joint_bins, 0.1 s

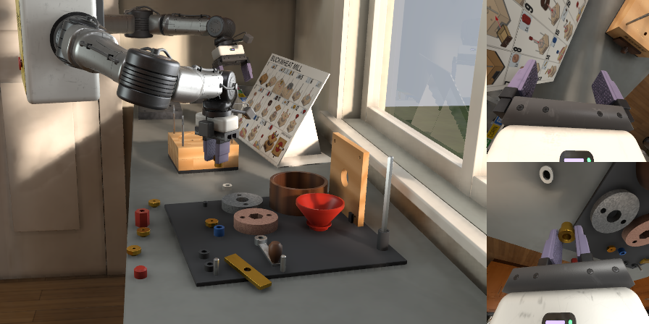R joints 73 83 -90 135 77 -80 23, 327 -364 110, 0 0 -100, 51 -86 0, 24. L joints 84 47 -85 100 98 -65 -24, 562 164 201, 12 -46 -88, -96 -26 0, 94. Torso joints 352. Base. Camera -142 -1784 563, 34 89 -30, 94 -35 2

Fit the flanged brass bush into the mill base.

128 114 131 127 129 124 142 0 128 128 128 128 128 128 128 255 128 128 128 128
